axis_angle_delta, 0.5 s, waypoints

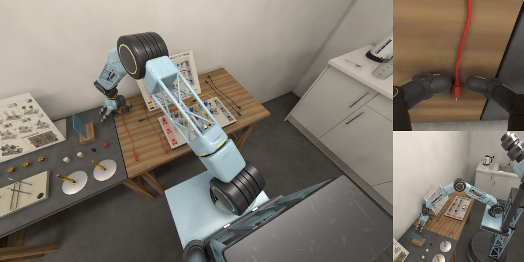R 844 356 11, 19 8 -98, -4 100 7, 18, tips 0 -22 158, 30 125 157, 0 20 160, -30 125 157. Base. Camera 5 173 789, 51 -24 -83, -43 -90 0

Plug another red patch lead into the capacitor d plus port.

position: 0.0 0.0 -0.6; rotation: 0.35 0.43 0.83 0.7; gripper: 1.4; thumb: 0.0 0.3 0.0; index: 0.0 0.1 -0.1; middle: 0.0 -0.4 0.0; ring: 0.0 0.0 -0.1
base: 0.0 0.0 0.0
